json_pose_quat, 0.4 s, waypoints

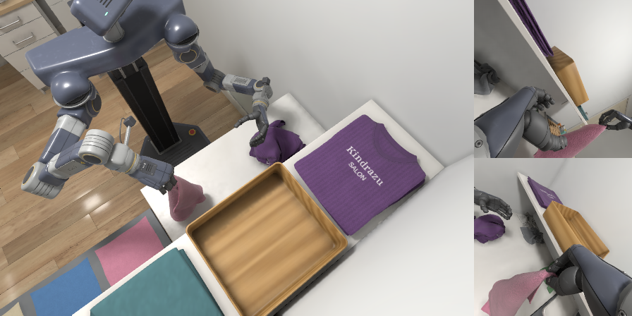R 511 -112 454, 7 5 -100, 76 64 9, 0, tips 15 39 124, 22 50 126, 3 48 126, -12 47 122, -28 49 109. L 479 205 341, 9 -99 14, -100 -9 0, 69, tips 15 -5 125, 21 -89 125, 4 -89 125, -13 -90 122, -28 -92 108. Base. Camera 848 -98 1286, -30 22 -93, 59 81 0
{"right": {"position": [0.511, -0.112, 0.454], "rotation": [0.022, 0.424, 0.905, 0.040], "gripper": 0.000, "thumb": [0.015, 0.039, 0.124], "index": [0.022, 0.050, 0.126], "middle": [0.003, 0.048, 0.126], "ring": [-0.012, 0.047, 0.122], "little": [-0.028, 0.049, 0.109]}, "left": {"position": [0.479, 0.205, 0.341], "rotation": [0.509, 0.484, -0.441, 0.559], "gripper": 0.069, "thumb": [0.015, -0.005, 0.125], "index": [0.021, -0.089, 0.125], "middle": [0.004, -0.089, 0.125], "ring": [-0.013, -0.090, 0.122], "little": [-0.028, -0.092, 0.108]}, "base": [0.000, 0.000, 0.000]}

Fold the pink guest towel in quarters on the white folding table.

{"right": {"position": [0.511, -0.111, 0.454], "thumb": [0.021, 0.082, 0.098], "index": [0.018, 0.024, 0.112], "middle": [0.006, 0.034, 0.118], "little": [-0.028, 0.050, 0.109]}, "left": {"position": [0.478, 0.215, 0.340], "rotation": [0.507, 0.486, -0.443, 0.558], "index": [0.021, -0.088, 0.125], "middle": [0.004, -0.088, 0.125], "little": [-0.027, -0.092, 0.108]}}
